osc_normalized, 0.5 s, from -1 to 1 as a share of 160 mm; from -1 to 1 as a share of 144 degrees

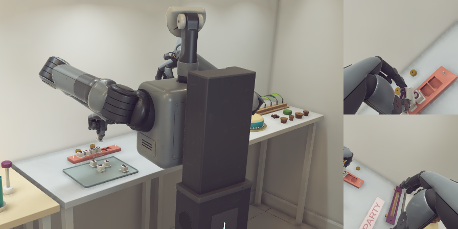R 493 -227 321, 0 0 -100, 100 0 0, 96, tips 17 -13 122, 29 106 124, 6 107 125, -18 107 121. L 633 19 100, 8 3 -100, -100 -1 -8, 8, tips 16 -28 123, 25 -61 125, 6 -45 63, -14 -43 57. Base. Camera -1021 823 763, 78 -56 -29, -57 -82 4

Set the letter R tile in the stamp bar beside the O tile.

[0.000, 0.000, 0.000, 0.000, 0.000, 0.000, -1.00, 0.000, 0.000, 0.000, 0.000, 0.000, 0.000, 0.000, 0.000, 0.000, 0.000, 0.000, 0.000, 0.146, -0.152, -0.276, 0.021, 0.052, 0.143, 1.00, 0.000, 0.000, 0.000, 0.000, 0.000, 0.000, 0.000, 0.000, 0.000, 0.000, 0.000, 0.000, 0.000, 0.000, 0.000]
